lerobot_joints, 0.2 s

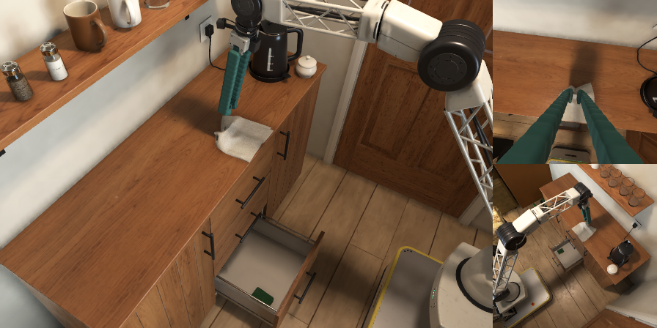R joints -3 34 61 1 74 2, 1087 55 896, 18 2 -98, 1 -100 -2, 15. Torso joints 225. Camera 513 942 1822, 31 -57 -76, -86 -51 3
{"j1.pos": -2.9, "j2.pos": 34.3, "j3.pos": 60.9, "j4.pos": 0.6, "j5.pos": 74.2, "j6.pos": 2.1, "grip.pos": 8, "t1.pos": 224.9}

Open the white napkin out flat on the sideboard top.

{"j1.pos": -1.9, "j2.pos": 34.4, "j3.pos": 60.3, "j4.pos": -0.1, "j5.pos": 73.6, "j6.pos": 1.2, "grip.pos": 8, "t1.pos": 224.9}
